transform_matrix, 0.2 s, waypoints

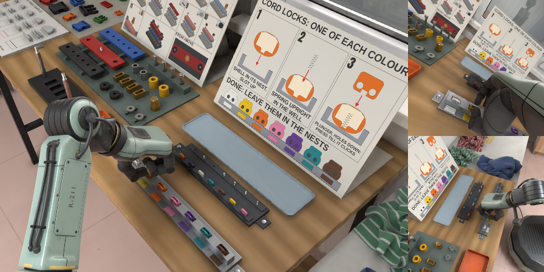R 610 141 36, 0 0 -100, 89 -46 1, 0, tips 22 43 129, 24 70 131, 8 52 90, -13 49 79. Base. Camera 162 -255 713, 62 36 -70, 49 -87 -1
matrix: 0.464 0.886 0.004 0.610 0.886 -0.464 -0.003 0.141 -0.001 0.005 -1.000 0.036; gripper: 0.000; thumb: 0.022 0.043 0.129; index: 0.024 0.070 0.131; middle: 0.008 0.052 0.090; ring: -0.013 0.049 0.079
base: 0.000 0.000 0.000

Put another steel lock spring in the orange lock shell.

matrix: 0.456 0.890 -0.015 0.611 0.890 -0.456 -0.004 0.137 -0.010 -0.012 -1.000 0.041; ring: -0.013 0.049 0.080
